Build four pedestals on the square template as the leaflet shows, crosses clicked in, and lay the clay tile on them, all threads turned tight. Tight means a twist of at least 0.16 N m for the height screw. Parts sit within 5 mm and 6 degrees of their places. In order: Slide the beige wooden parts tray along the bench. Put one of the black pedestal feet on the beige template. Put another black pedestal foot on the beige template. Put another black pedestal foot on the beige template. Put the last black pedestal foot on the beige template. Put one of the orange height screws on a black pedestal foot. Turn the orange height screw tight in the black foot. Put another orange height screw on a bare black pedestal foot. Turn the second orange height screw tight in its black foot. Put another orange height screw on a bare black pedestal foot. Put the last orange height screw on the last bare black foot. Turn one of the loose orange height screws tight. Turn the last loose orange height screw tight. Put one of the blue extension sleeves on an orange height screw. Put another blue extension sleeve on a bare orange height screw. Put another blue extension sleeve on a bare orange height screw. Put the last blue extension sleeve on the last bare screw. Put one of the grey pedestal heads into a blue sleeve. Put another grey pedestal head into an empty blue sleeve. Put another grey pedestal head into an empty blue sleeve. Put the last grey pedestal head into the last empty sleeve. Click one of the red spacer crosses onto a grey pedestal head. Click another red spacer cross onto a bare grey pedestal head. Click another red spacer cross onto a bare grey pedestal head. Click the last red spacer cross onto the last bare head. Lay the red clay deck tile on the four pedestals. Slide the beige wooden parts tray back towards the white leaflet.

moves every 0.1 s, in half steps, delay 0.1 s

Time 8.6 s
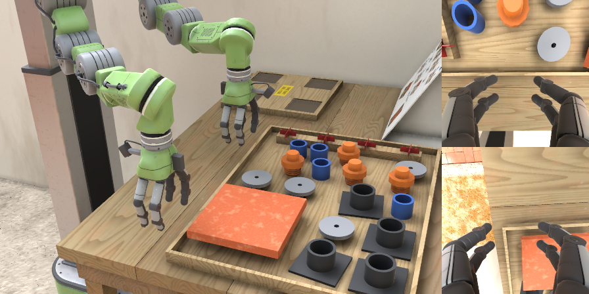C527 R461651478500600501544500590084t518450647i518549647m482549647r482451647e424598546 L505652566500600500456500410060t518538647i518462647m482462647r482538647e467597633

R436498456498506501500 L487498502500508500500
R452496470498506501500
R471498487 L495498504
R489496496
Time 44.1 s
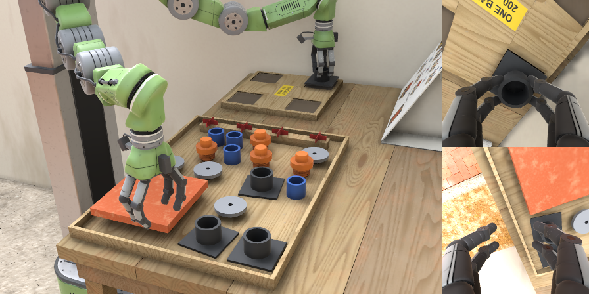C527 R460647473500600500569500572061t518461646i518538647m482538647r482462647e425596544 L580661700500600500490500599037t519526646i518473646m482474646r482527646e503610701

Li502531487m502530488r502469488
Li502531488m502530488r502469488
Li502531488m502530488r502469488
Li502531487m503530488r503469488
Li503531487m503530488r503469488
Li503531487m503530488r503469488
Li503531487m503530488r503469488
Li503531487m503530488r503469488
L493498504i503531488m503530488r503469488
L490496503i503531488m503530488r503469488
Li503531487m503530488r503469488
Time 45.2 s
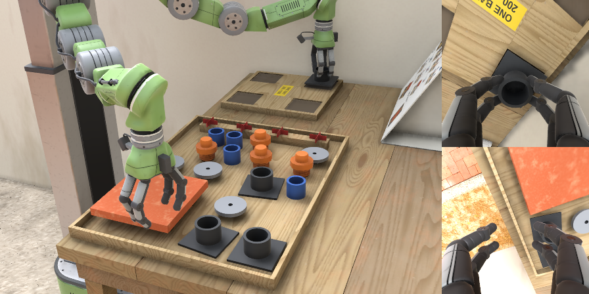C527 R460647473500600500569500572061t518461646i518538647m482538647r482462647e425595544 L580660700500600500490500599037t519526646i518473646m482474646r482527646e503610701

L495498503i503531487m503530488r503469488
Li503531487m503530488r503469488
Li503531487m503530488r503469488
L496502502i503531487m503530488r503469488
L498510501500498500500i503531487m503530488r503469488
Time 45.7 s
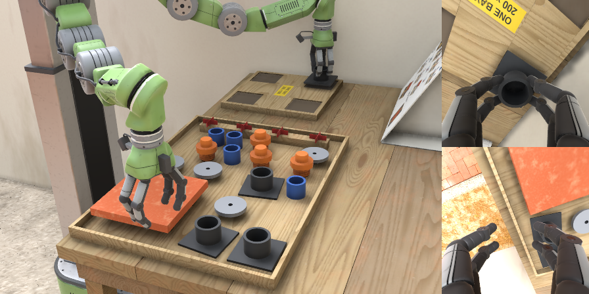C527 R460647473500600500569500572061t518461646i518538647m482538647r482462647e425595544 L579660700500600500490500599037t519526646i518473646m482474646r482527646e502611701

L498518501i503531487m503530488r503469488
L498520501i503531487m503530488r503469488
L496516502i503531487m503530488r503469488
L496508502i503531488m503530488r503469488
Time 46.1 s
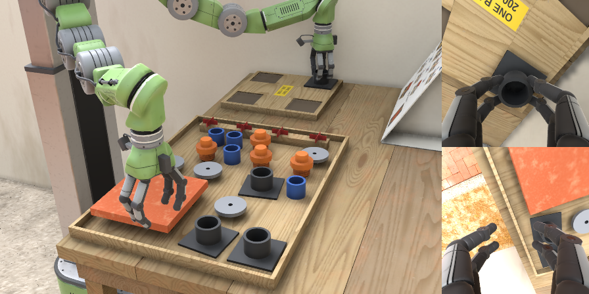C527 R460647473500600500569500572061t518461646i518538647m482538647r482462647e425596544 L580663700500600500489500599036t519526646i518473646m482474646r482527646e502611701

Li503531488m503531488r503469488
Li503531488m503531488r503469488
Li503531488m503531488r503469488
Li503531488m503531488r503469488
Li503531488m503531488r503469488
Li503531488m503531488r503469488
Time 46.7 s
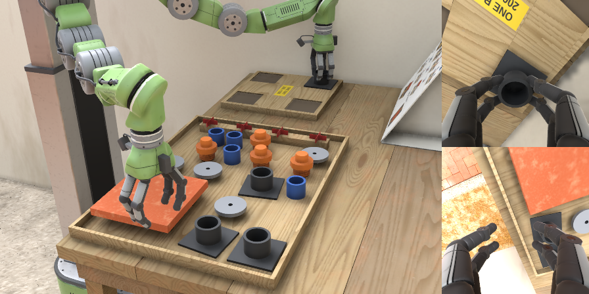C527 R460647473500600500569500573061t518461646i518538647m482538647r482462647e425595544 L580663700500600501489499599036t519525646i518473646m482474646r482527646e502611701

Li503531488m503531488r503469488
Li503531488m503531488r503469488
Li503531488m503531488r503469488
Li503531488m503531488r503469488
L495502503i503531488m503531488r503469488
L495498503i503531488m503531488r503469488
L497498504i503531488m503531488r503469488
L499500503499498498500i503531488m503531488r503469488
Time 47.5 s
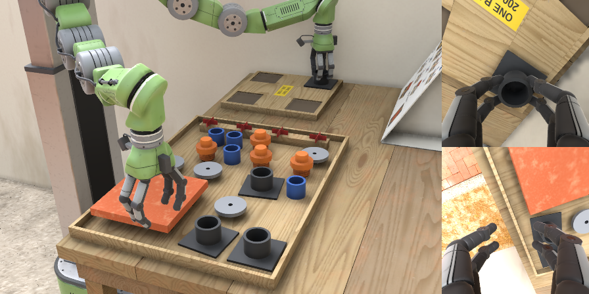C527 R460647473500600500569500572061t518461646i518538647m482538647r482462647e425596544 L580663700500600501489499599036t519526646i518473646m482474646r482527646e502611701

L499502503i503531488m503531488r503469488
L499506503500498500500i503531488m503531488r503469488
L497504504500498500500i503531488m503531488r503469488
Li503531488m503531488r503469488
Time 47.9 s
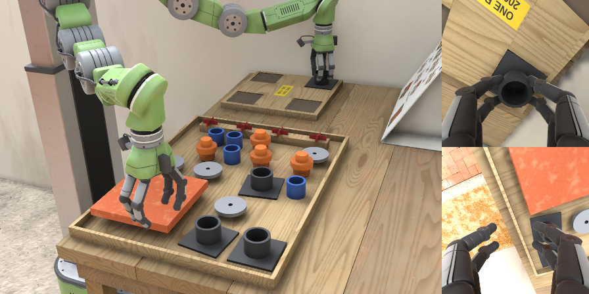C527 R460647473500600500569500572061t518461646i518538647m482538647r482462647e425595544 L580664700500600500488500599036t519526646i518473646m482474646r482527646e502611701

L495500504500502500500i503531488m503531488r503469488
L495500504500504500500i503531488m503531488r503469488
L496502502i503531488m503531488r503469488
Li503531488m503531488r503469488
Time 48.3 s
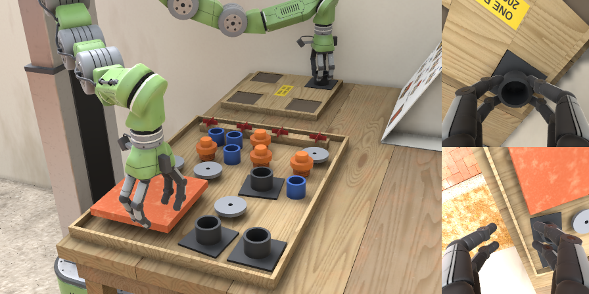C527 R460647473500600500569500572061t518461646i518538647m482538647r482462647e425595544 L580664700500600500489500599036t519526646i518473646m482474646r482527646e502611701

L496502500500498500500i503531488m503531488r503469488
L496502502500496500500i503531488m503531488r503469488
Li503531488m503531488r503469488
L499502503i503531488m503531488r503469488
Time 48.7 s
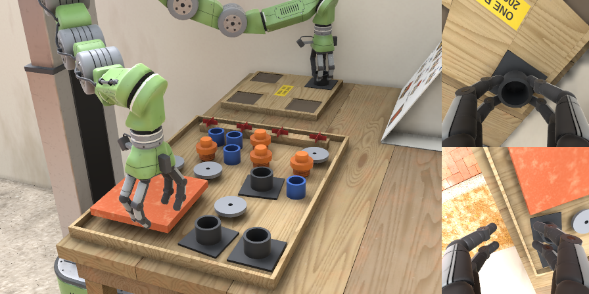C527 R460647473500600500569500573061t518461646i518538647m482538647r482462647e425595544 L580664700500600500488500599036t519526646i518473646m482474646r482527646e502611701

Li503531488m503531488r503469488
L497500504500502500500i503531488m503531488r503469488
Li503531488m503531488r503469488
L497502504i503531488m503531488r503469488
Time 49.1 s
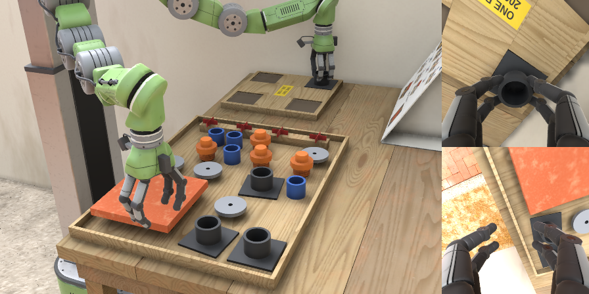C527 R460647473500600500569500572061t518461646i518538647m482538647r482462647e425595544 L580664700500600500488500599036t519526646i518473646m482474646r482527646e502611701

Li503531488m503531488r503469488
Li503531488m503531488r503469488
Li503531488m503531488r503469488
Li503531488m503531488r503469488
Li503531488m503531488r503469488
Li503531488m503531488r503469488
Li503531488m503531488r503469488
Li503531488m503531488r504469488
Lt499484495i503524492m503524492r503476492
Lt500495499i501509498m501509498r501491498
Lt500501500i500499500m500499500r500501500
Lt500501500i500499500m500499500r500501500
Lt500501500i500499500m500499500r500501500
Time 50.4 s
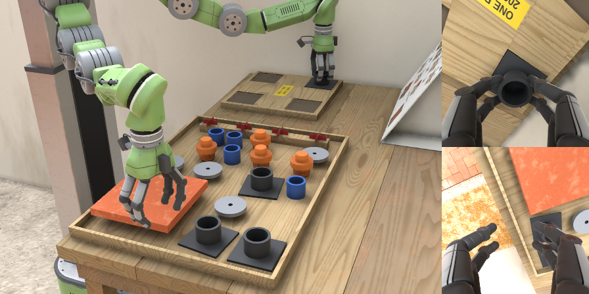C527 R460647473500600500569500572061t518461646i518538647m482538647r482462647e425595544 L580664700500600500488500599040t519527646i518471646m482472646r482529646e502611701

L496500502t500502500i500499500m500498500r500502500
Lt500506500i500495500m500494500r500505500
L496498502t499511500i500490500m500489500r500510500
R495500507 L497492504t499510500
R495516507 L497474504t499506500i500495500m500495500r500505500
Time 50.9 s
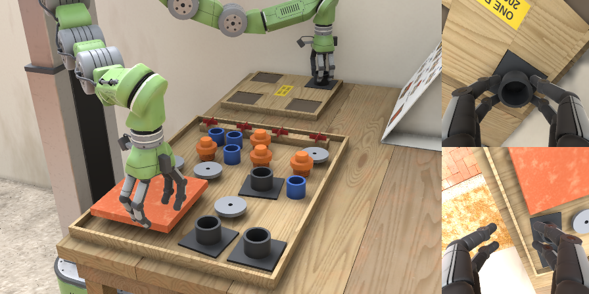C527 R460647473500600500569500573061t518461646i518538647m482538647r482462647e425596544 L580664700500600500488500599051t519533646i518467646m482467646r482533646e502611701

R500532509 L497456499t500501500
R519526520500496500500 L497446479500506500500
R540508532500490500500 L496448455500514500500i500500501
R565498551498486501500 L495468427500524500500
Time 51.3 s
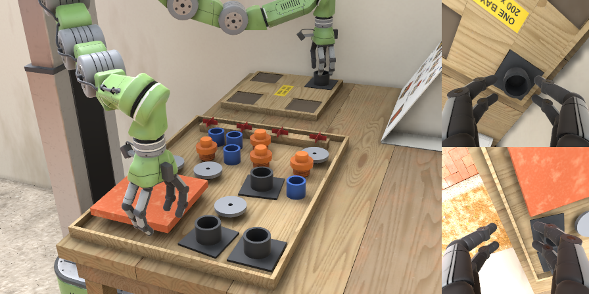C527 R462652474500600500568500573061t518461646i518538647m482538647r482462647e426598544 L580656698500600500490500599061t519539646i518461646m482461646r482538646e503609700

R585498565498482501500 L493490403498530501500
R597500580500480500500 L490500389498536501500
R599498585500478500500 L485500383500538500500
R596498591499478498500 L477498380500538500500
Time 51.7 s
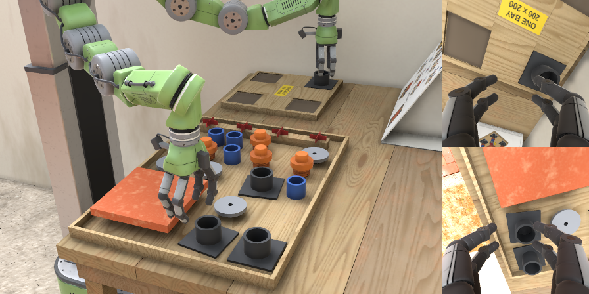C527 R479652485499600500559501581061t518461646i518538647m482538647r482462647e434599550 L579652679500600500510500599061t519538646i518461647m482461646r482538646e503607691

R591496596499476498500 L471498381500538500500
R586498603502476499500 L463498383498538501500
R582498604502478499500 L459500384498538501500
R580500608502478499500 L454500387498536501500
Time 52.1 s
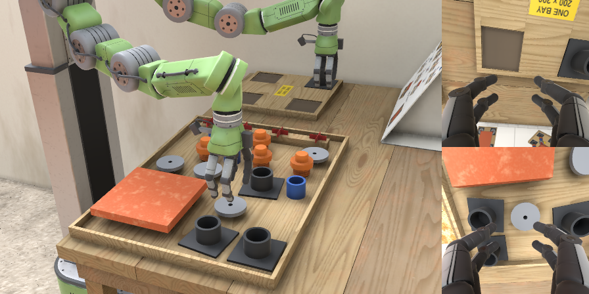C527 R499652504499600499545501590061t518461646i518538647m482538647r482462647e444600560 L574652653500600501537499593061t519538646i518461647m482461646r482538646e501606678

R574498611500478500500 L450500389500536500500
R569498613500478500500 L444498390500538500500
R563498614499478498500 L439498394498538501500
R554500614502478499500 L436498402497536499500
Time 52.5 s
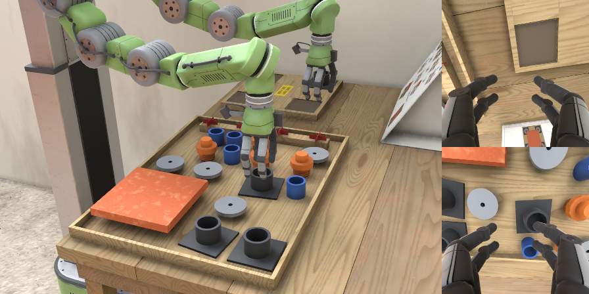C527 R516652526499600499530501595061t518461646i518538647m482538647r482462647e452601571 L565652629500600501561499579061t519538646i518461647m482461646r482538646e497605666

R546500607502480499500 L436498411497534499500
R534498588500484500500 L446498431500526500500
R521498565500488500500 L458498451500518500500
R509498536 L476498478498510501500
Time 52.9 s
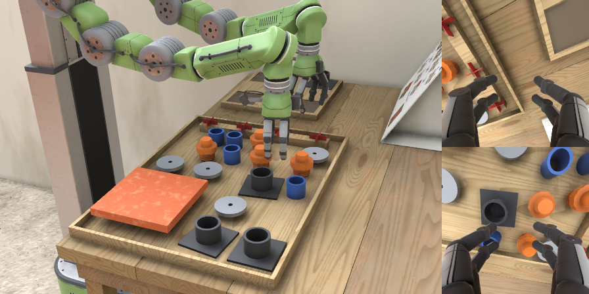C527 R527652547499600499516501599061t518461646i518538647m482538647r482462647e457602581 L553652609500600501578499563061t519538646i518461647m482461646r482538646e491604657

R498498514
R495498504
L495498507500500500500
hold
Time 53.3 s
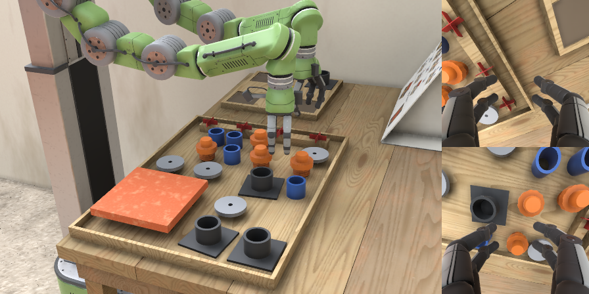C527 R529652551499600500514500599061t518461646i518538647m482538647r482462647e458602583 L551652606500600500580500559061t519538646i518461647m482461646r482538646e490604655

hold
hold
hold
R494498505 L496500506
R491496504 L499498507
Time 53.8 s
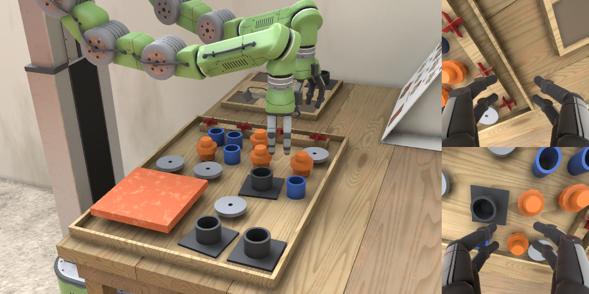C527 R529652551500600500514500599061t518461646i518538647m482538647r482462647e458602583 L551652606500600500580500559061t519538646i518461647m482461646r482538646e490604655

hold
hold
hold
L494500505 B500499499
B500492496
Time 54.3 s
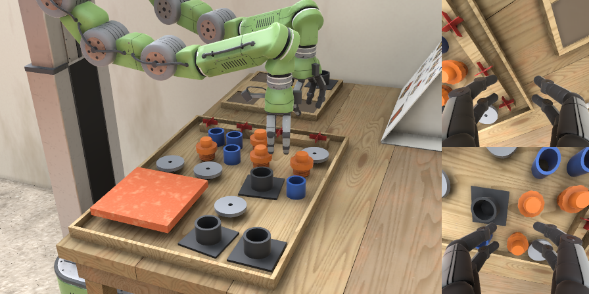C527 R528652551500600500514500599061t518461646i518538647m482538647r482462647e457602583 L551652606500600500580500559061t519538646i518461647m482461646r482538646e490603655

B501480490
B501467483
R493502490 B501455478
L497502486 B501446475
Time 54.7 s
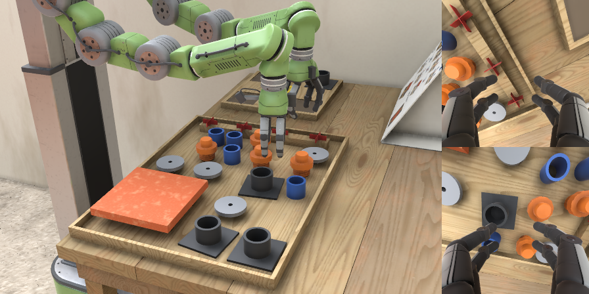C527 R522651543499600499516501599061t518461646i518538647m482538647r482462647e453602574 L547652597500600499582501557061t519538646i518461647m482461646r482538646e488603645

R497506486 L499502485 B501441472
B501440471
R498496505499498498500 B501443472
B502450474
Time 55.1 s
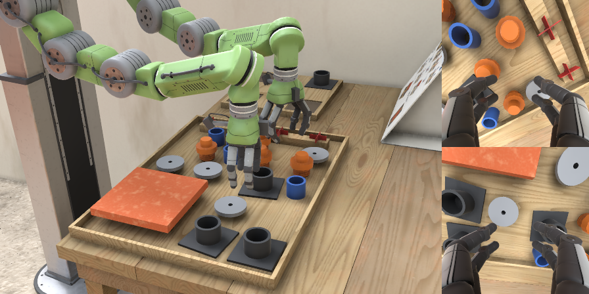C527 R502653509499600500524500597061t518461646i518538647m482538647r482462647e436602548 L531653561500600501586500550061t519538646i518461647m482461646r482538646e477602616

B502459478
B501470483
B501482490
hold
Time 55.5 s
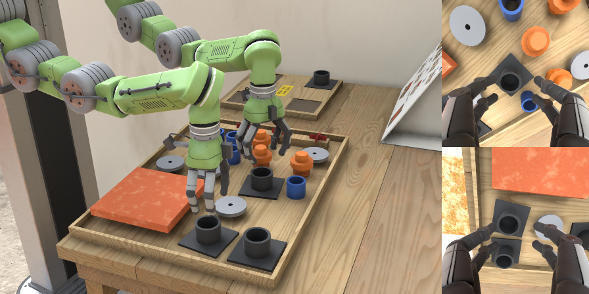C527 R485652487500600500530500596061t518461646i518538647m482538647r482462647e422602530 L517652537500600501589500545061t519538646i518461647m482461646r482538646e467602595

hold
hold
hold
hold
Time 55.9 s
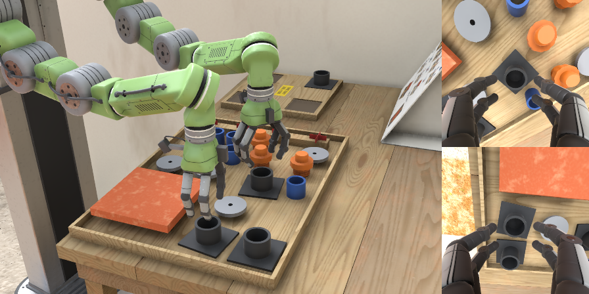C527 R484652486500600499530501595061t518461646i518538647m482538647r482462647e420602528 L516652536500600500590500544061t519538646i518461647m482461646r482538646e466602593

hold
hold
hold
hold
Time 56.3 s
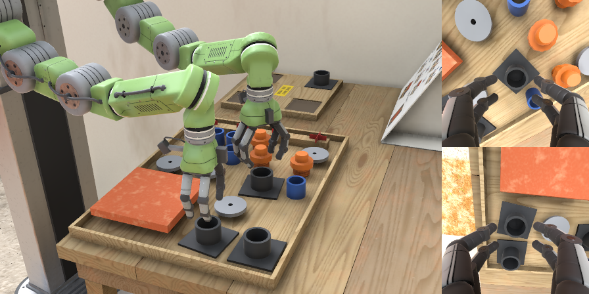C527 R483652485500600500530500595061t518461646i518538647m482538647r482462647e420602528 L516652534500600501590500544061t519538646i518461647m482461646r482538646e466601592

hold
R499506503 L499504503
R501512502 L501510502
hold
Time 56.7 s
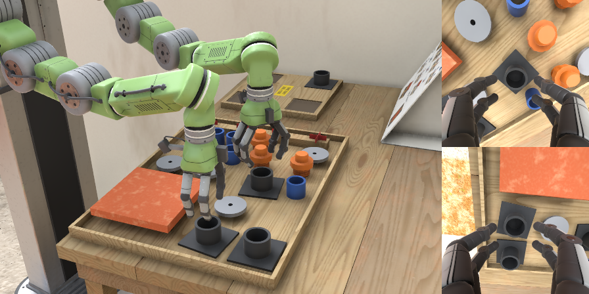C527 R484652485500600500530500595061t518461646i518538647m482538647r482462647e420602528 L516652535500600500590500544061t519538646i518461647m482461646r482538646e466602592

R501502502
hold
hold
hold
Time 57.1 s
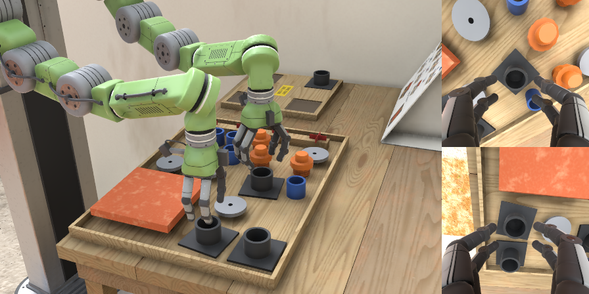C527 R484654485500600500530500595061t518461646i518538647m482538647r482462647e420602528 L516654535500600500590500544061t519538646i518461647m482461646r482538646e466602593

L499500503
hold
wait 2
R500518504 L498520505
R503540505 L497540508
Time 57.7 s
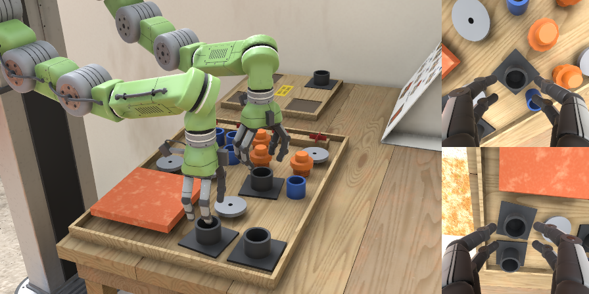C527 R484654485500600500530500595061t518461646i518538647m482538647r482462647e420602528 L516654535500600500590500544061t519538646i518461647m482461646r482538646e466602592

R502548504 L496548506
R501542502t500503500i500497500m500497500r500503500 L499542503t500497501i500503500m500503501r500497501
R499534503t500505500i500495500m500495500r500505500 L499534503t500495501i500505500m500505501r500495501
R499526503 L499526503m500505500
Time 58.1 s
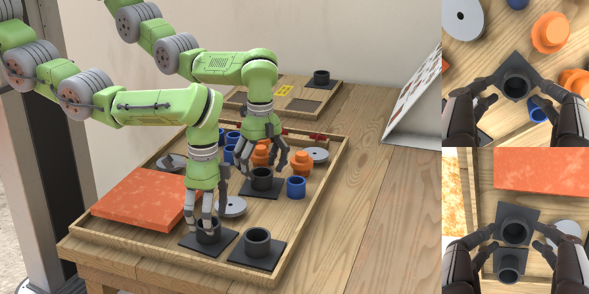C527 R484662485500600500530500595061t518462646i518538647m482538647r482462647e420605528 L516662535500600501590500544060t519538646i518462647m482462646r482538646e465605593

R499514503t500505500i500495500m500495500r500505500 L500514504t500495500i500505500m500505500r500495500
Rt500505500i500495500m500495500r500505500 Lt500494500i500505500m500505500r500495500
Ri500495500m500495500r500505500 Lt500494500i500506500m500505500r500494500
Rt500505500i500495500m500495500r500505500 Lt500494500i500506500m500505500r500494500
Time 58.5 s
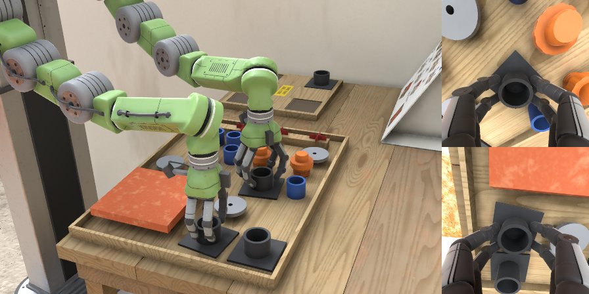C527 R484666485500600500530500595049t518468646i518533647m482532647r482467647e420607528 L516666536500600500590500544048t519531647i518467647m482467647r482532647e465606594

Rt500504500i500494500m500495500r500505500 Lt500494500i500506500m500505500r500494500
Rt500505500i500494500m500495500r500505500 Lt500497500i500506500m500501500r500498500
R499496503t500501500i500499500m500499500r500501500 L499496503t500494498i500509498m500509498r500491498
R499480503t500509498i500487496m500487496r500513496 L499480503t500485495i500522493m500522493r500479493
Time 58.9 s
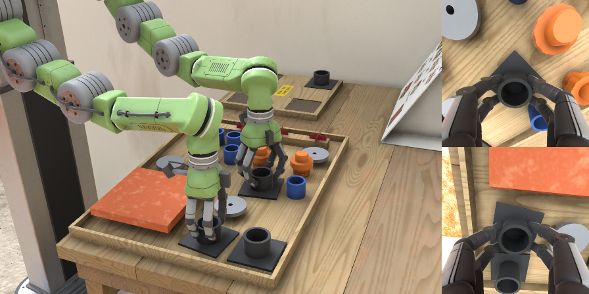C527 R484666485500600500530500595041t518472647i518528647m482528647r482472647e420607528 L516666536500600500590500544039t519527647i518472648m482470647r482528647e465606594

R499458503t500517494i500474490m500475491r500525491 L499460503t500477491i500533486m500533487r500467486
R499430503t500524491i500466485m500466486r500534486 L499434503t500477490i500534485m500534486r500467485
R498416505m500468487 L499418503t499477491i500533486m500532487r500467486
R500422504i500468487r500532487 L499422503m500532487r500468487
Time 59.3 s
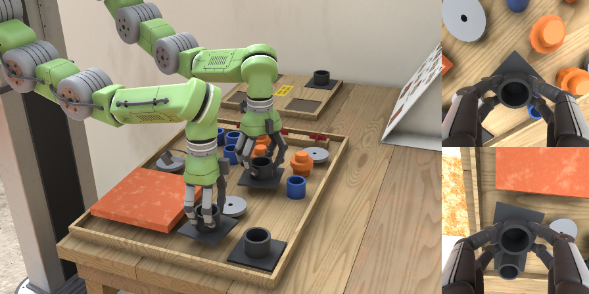C527 R484656485500600500530500595037t519474646i518526646m482526646r482474646e420605528 L516657535500600500590500544035t519524646i518473646m482473646r482526646e465605593

R501442506 L501444506
R510470524500502500500 L509470522500494500500
R519488548500504500500 L519488544500486500500
R530498579501506502500 L530498570501476502500
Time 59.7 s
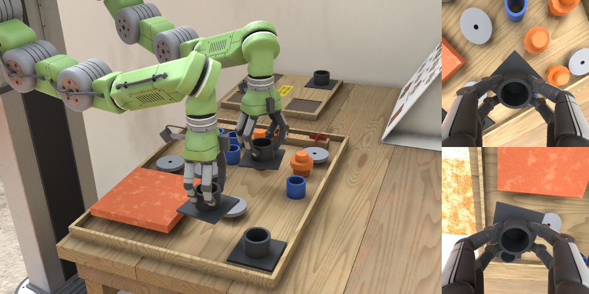C527 R486647488501600500531500595037t519474646i518526646m482526646r482474646e421600528 L517647538500600500588500547035t519524646i518473646m482473646r482526646e466601593

R535498603501506502500 L539498592501468502500
R537500620500506500500 L538500606500464500500
R534498628500508500500 L535500612500462500500
R528498629500508500500 L530498612500462500500
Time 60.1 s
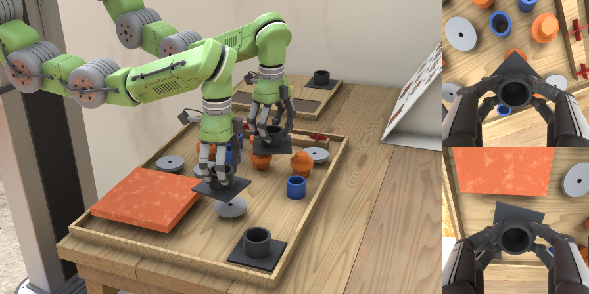C527 R493647509500600500535500594037t519474646i518526646m482526646r482474646e424602538 L525647557500600500575500566035t519524646i518473646m482473646r482526646e468606603

R521500630500508500500 L526498612502462499500
R516500628500508500500 L521500612503462501500
R510500629500508500500 L517500612501462502500
R503498630502508499500 L510500611500460500500
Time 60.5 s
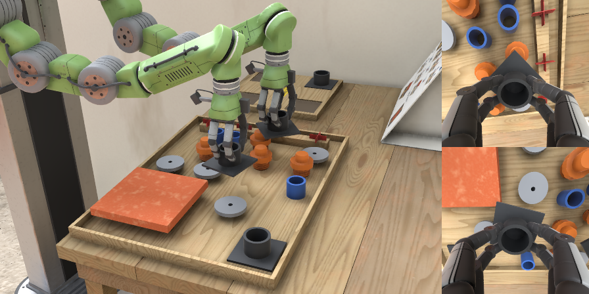C527 R497647536500600499541501591037t519474646i518526646m482526646r482474646e425606551 L530647580500600500555500584035t519524646i518473646m482473646r482526646e468611616

R498498628502508499500 L504500609502460499500
R490500625501508502500 L499498607503462501500
R485500623501508502500 L496498605501462502500
R479500617502508499500 L492500597501464502500
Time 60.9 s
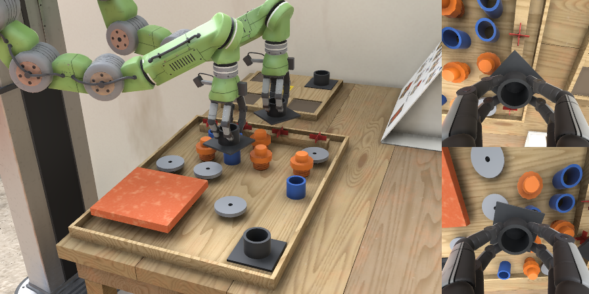C527 R497647562500600499547501589037t519474646i518526646m482526646r482474646e424608563 L531646602500600500529500596035t519524646i518473646m482473646r482526646e465612627

R479500606502508499500 L490500589500466500500
R480500586500506500500 L489500572502472499500
R483500562500504500500 L490500552503480501500
R491498531 L494500525501490502500
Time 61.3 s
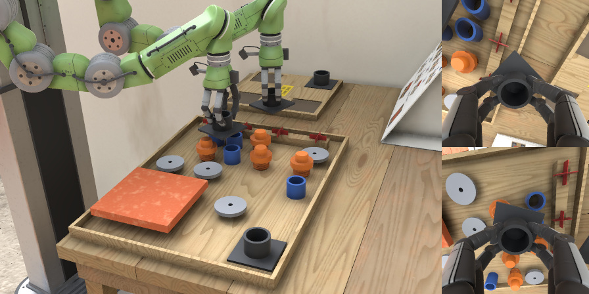C527 R493647582500600499551501586037t519474646i518526646m482526646r482474646e421611573 L529646619501600500507500600035t519524646i518473646m482473646r482526646e460612636

L499500507
R500500500
hold
L498500501502500499500
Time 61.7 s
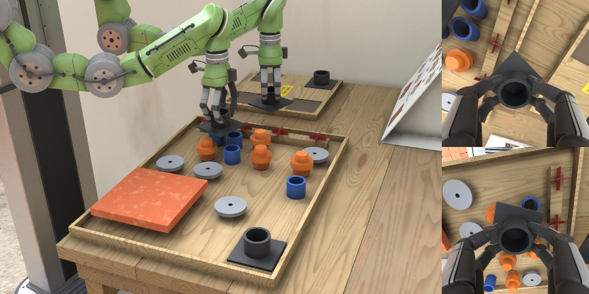C527 R492647585500600499551500586037t519474646i518526646m482526646r482474646e420611575 L529647621500600500504500600035t519524646i518473646m482473646r482526646e459612638

hold
R500500500e490466498 Le488458503
Re490468498 L500498500
hold
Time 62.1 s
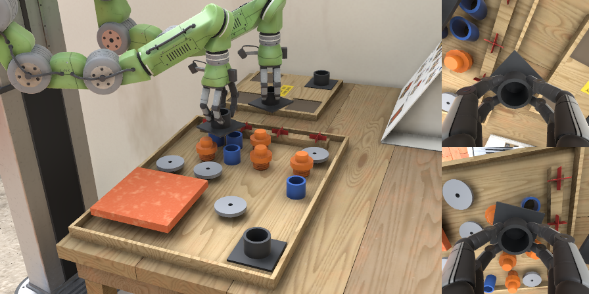C527 R492647585500600499551501586037t519474646i518526646m482526646r482474646e420609575 L529647621500600501504499600035t519524646i518473646m482473646r482526646e459612638

hold
L500500500
hold
B500503503
B499511510
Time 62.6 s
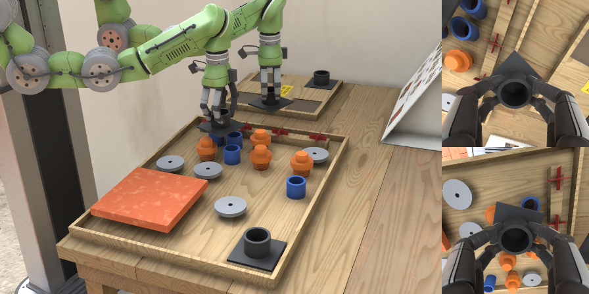C527 R492647585500600499551500586037t519474646i518526646m482526646r482474646e419607575 L529647621500600501504499600035t519524646i518473646m482473646r482526646e459612638

B497522521
R504500507 L502502508498500501500 B494534533
B492543542
B491550549
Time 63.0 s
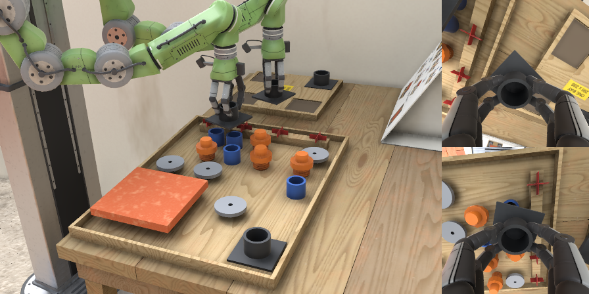C527 R499647601500600500545500589037t519474646i518526646m482526646r482474646e425607585 L533647640500600501497499600035t519524646i518473646m482473646r482526646e462612649

B490554553
B489555554
B489554553
B491549548
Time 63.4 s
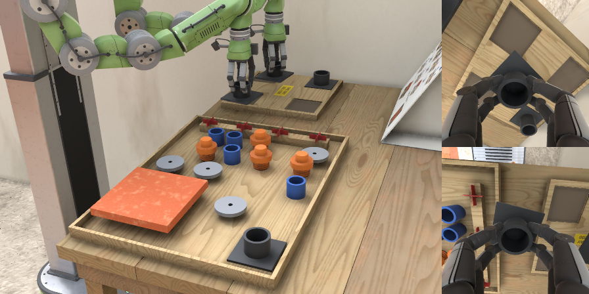C527 R509647643500600499531501595037t519474646i518526646m482526646r482474646e438607613 L537647686500600500482500598035t519524646i518473646m482473646r482526646e464612683

B493542542
B495533533
B497523522
B499511510
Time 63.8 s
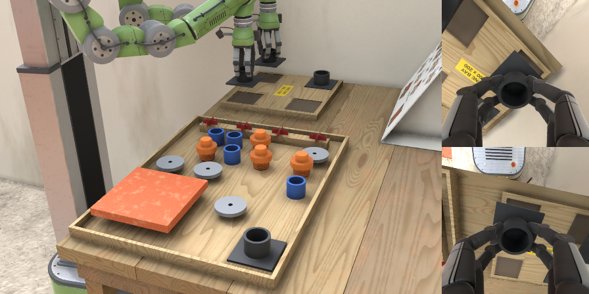C527 R512647674500600499520501598037t519474646i518526646m482526646r482474646e446607638 L535647720500600500471500596035t519524646i518473646m482473646r482526646e463612710

Ri501468488m501469488r501532487
Ri501468488m501469488r501532487
Ri501468488m501469488r501532487
Ri501468487m501469487r501531487
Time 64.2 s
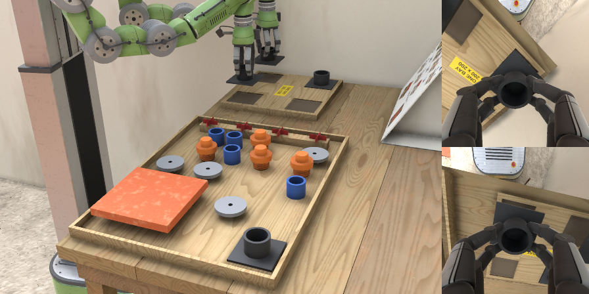C527 R512647675500600500519500598037t519474646i518526646m482526646r482474646e446607642 L534647721500600500470499595035t519524646i518473646m482473646r482526646e463612714

Ri501468487m501469487r501531487
R497498504i501468487m501469487r501532487
Ri501468487m501469487r501532487
Ri501468487m501469487r501532487
